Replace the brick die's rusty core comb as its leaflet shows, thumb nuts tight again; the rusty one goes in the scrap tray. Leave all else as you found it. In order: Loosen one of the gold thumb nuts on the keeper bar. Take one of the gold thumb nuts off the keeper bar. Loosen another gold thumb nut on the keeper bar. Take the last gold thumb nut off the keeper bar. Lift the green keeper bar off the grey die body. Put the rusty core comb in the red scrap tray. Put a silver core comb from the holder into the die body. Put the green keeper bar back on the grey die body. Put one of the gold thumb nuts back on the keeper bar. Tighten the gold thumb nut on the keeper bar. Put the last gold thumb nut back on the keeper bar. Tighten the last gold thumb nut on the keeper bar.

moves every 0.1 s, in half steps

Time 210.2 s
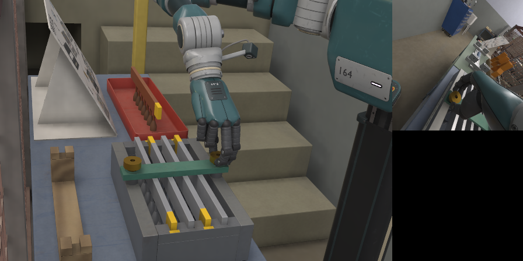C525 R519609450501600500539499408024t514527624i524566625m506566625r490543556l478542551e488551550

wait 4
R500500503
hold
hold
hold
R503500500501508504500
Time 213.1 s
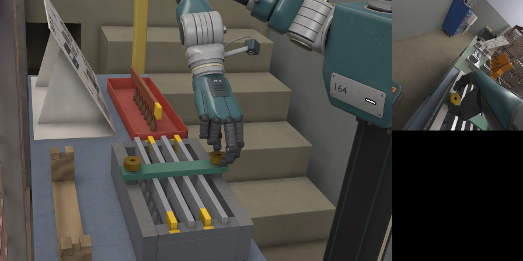C525 R520607449501600501545500410040t518520624i525573625m508578626r490541559l478540553e491536547

R490512507500380503500t495485500i499514500m499507499r500499504l500499503e468780456
R488514511498366501500t499494500r500500502l500500502e518830405
R485516513498366497500i500501501m499500500r500500502l500500502e571832366
R481526519499378491500e565746386
R478536524501402487500r500500502e552658422
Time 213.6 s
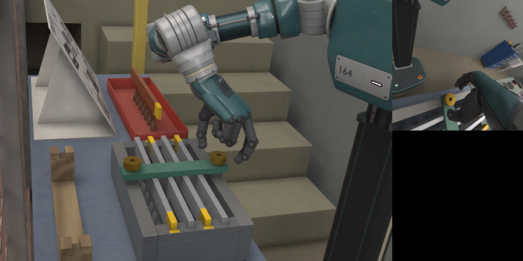C525 R520607448497600500596502471058t515510624i524583626m506583625r490540563l478539557e490579530

R488530521502440489500r500500502l500500502e526564461
R501502504500478500500r500500502e499498486
Rr500500502
Rl501500501
hold
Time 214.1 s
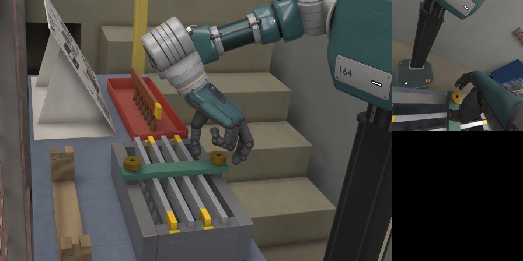C525 R518608450500600500599500488058t515510624i524583626m506583625r490540566l479539559e493587525

hold
hold
R505500496t500505500i500496500m500495500
R507502492t500506500
Ri500496500m500495500
Rt500504500i500495500m500495500
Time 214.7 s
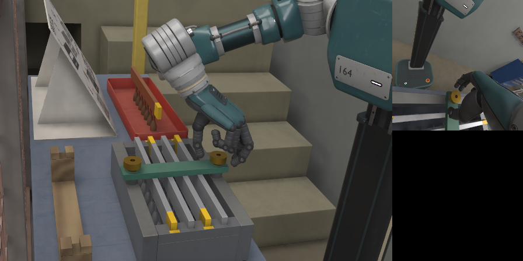C525 R519609449500600500599500488049t515515624i524579626m506578626r490540566l479539559e493587524

Rt500504500i500495500m500495500
R503498500500502500500i500494500m500495500
Rt500504500i500494500m500495500
Rt499504500i500494500m500495500
Ri500494500m500495500
